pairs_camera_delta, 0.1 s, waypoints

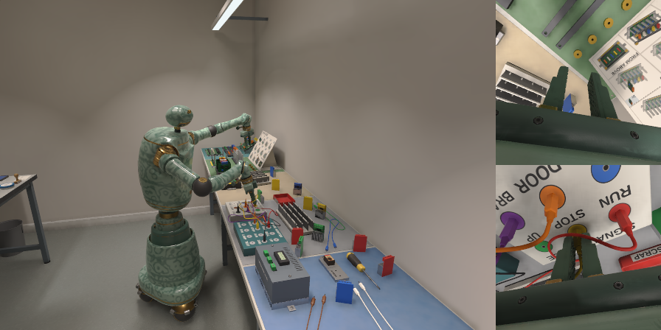R 38 205 1648, 32 91 26, 3 -29 96, 10. L 3 -165 2334, 9 92 37, 70 -33 64, 27. Base. Camera 730, -1 -96 -28

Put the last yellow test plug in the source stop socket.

R: position x=+1 y=+13 z=+3 rotation rx=-0.2 ry=-0.1 rz=+0.3 grip=-10 | L: position x=+3 y=+1 z=-1 rotation rx=+0.0 ry=+0.0 rz=+0.1 | base forward=+0 left=+0 turn_left=+0.0
